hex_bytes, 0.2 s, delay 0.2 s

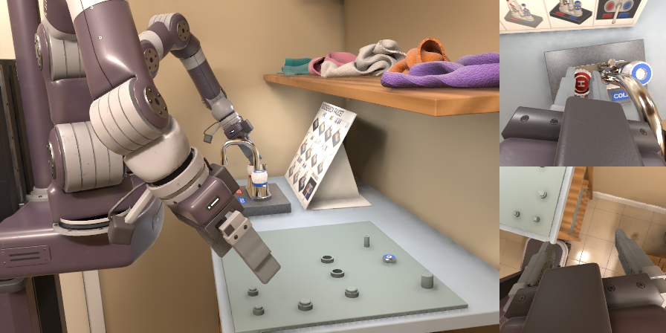R -22 236 579, 47 83 29, 53 -1 -85, 94. L 1 294 1480, 52 85 -9, -18 0 -98, 24. Base. Camera 423, -1 21 98, 100 6 0

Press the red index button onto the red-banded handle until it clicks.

7F88077FD8028088010027DE80D831800800800DF9800800800
